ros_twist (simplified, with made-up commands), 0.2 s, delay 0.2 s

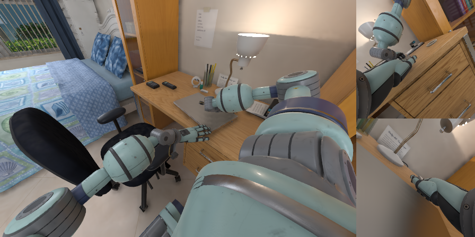R 306 -699 728, -22 -35 -91, -19 -90 39, 0, tips 65 95 80, 23 80 105, 5 84 111, -13 78 106. L 308 -381 717, -8 -36 -93, 22 90 -37, 28, tips 56 -104 74, 27 -141 100, 4 -153 102, -18 -145 97. Camera 106 -60 1206, 53 -54 -65, -70 -71 1

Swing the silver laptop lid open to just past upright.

right_twist: {linear: {x: -0.002, y: 0.000, z: 0.001}, angular: {x: 0.00, y: 0.00, z: 0.00}}
right_gripper: {position: 0.000}
right_thumb: {thumb_x: 0.000, thumb_y: 0.000, thumb_z: 0.000}
right_index: {index_x: 0.000, index_y: 0.000, index_z: 0.000}
right_middle: {middle_x: 0.000, middle_y: 0.000, middle_z: 0.000}
right_ring: {ring_x: 0.000, ring_y: 0.000, ring_z: 0.000}
left_twist: {linear: {x: 0.001, y: 0.008, z: -0.045}, angular: {x: 0.00, y: 0.00, z: 0.00}}
left_gripper: {position: 0.029}
left_thumb: {thumb_x: 0.000, thumb_y: 0.000, thumb_z: 0.000}
left_index: {index_x: 0.000, index_y: 0.000, index_z: 0.000}
left_middle: {middle_x: 0.000, middle_y: 0.000, middle_z: 0.000}
left_ring: {ring_x: 0.000, ring_y: 0.000, ring_z: 0.000}
